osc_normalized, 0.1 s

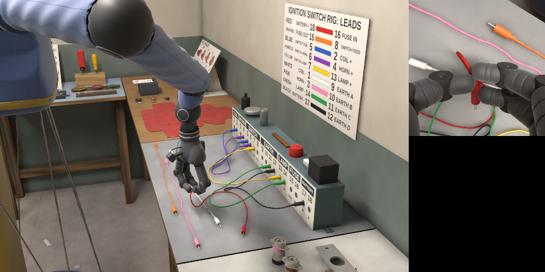R 551 -402 76, 3 2 -100, -37 93 0, 0, tips 0 -14 159, 15 4 159, -15 13 160. Base. Camera 273 -1563 737, 24 89 -37, 96 -27 -2

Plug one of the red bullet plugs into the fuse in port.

[0.094, -0.129, 0.004, -0.006, -0.003, -0.095, 1.00, 0.000, 0.000, 0.000, 0.000, 0.000, 0.000, 0.000, 0.000, 0.000, 0.000, 0.000, 0.001]
